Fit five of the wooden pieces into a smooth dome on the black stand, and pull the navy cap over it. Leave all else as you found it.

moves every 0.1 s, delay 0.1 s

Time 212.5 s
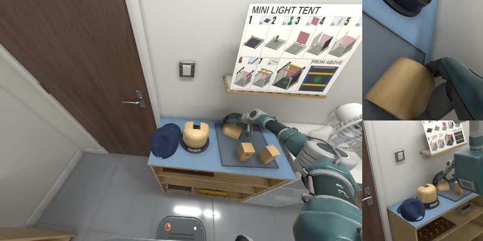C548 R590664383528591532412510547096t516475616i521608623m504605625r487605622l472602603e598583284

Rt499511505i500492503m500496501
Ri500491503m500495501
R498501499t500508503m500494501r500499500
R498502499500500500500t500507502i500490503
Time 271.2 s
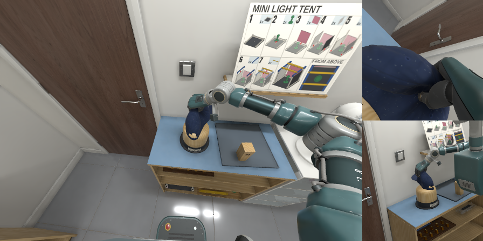C548 R518616369509592537403500524000t508539624i520548620m504553621r488545614l477547602e597564293

R498511498
R499507498
hold
hold
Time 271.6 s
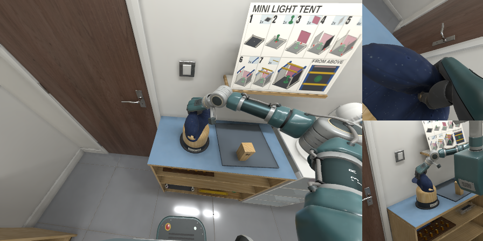C548 R518621369509592537403500524000t508538624i520548620m504553621r488545614l477547602e596566293

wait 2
Rt508494501i501514506m500509505r499517508l495517507
R499500499t509486500i501523506m500517506r499526509l497516506
Rt509479500i500531505m501524505r501533506l497518504
R499501499t505476497i500522500m501525500r502525501l499517501
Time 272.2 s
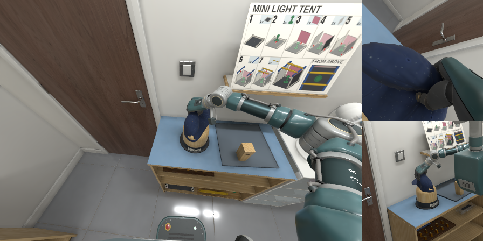C548 R518621369509592537403500524022t516529625i521565626m504566626r487565622l474561608e596566293

Rt502474497i500514499m502526497r501513499l499519501
R500501499t501474496i500511499m501526495r499511499l499520500
Rt501476497i500514500m500515498r499512500l500518498
R500501498t498490501i500516500m499507501r499516500l500516496
